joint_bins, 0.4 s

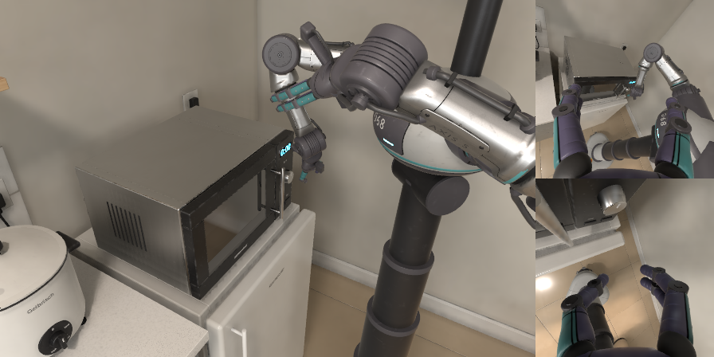R joints 104 27 3 130 62 49 70, 139 -309 1072, -23 -48 -85, -78 -43 45, 32, tips 0 -22 96, 8 21 97, -8 21 97. L joints 122 62 87 101 -23 -60 70, 315 106 1493, 9 -92 -37, -88 -25 42, 83, tips 0 50 96, 8 -49 97, -8 -49 97. Torso joints 615. Camera 495 598 1671, -21 -82 -54, -97 24 1

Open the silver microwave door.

107 106 148 133 99 184 194 98 128 128 128 128 128 128 128 128 128 128 128 128 128 128 128 128 255 128 128 128 128 128 128 128 128 128 128
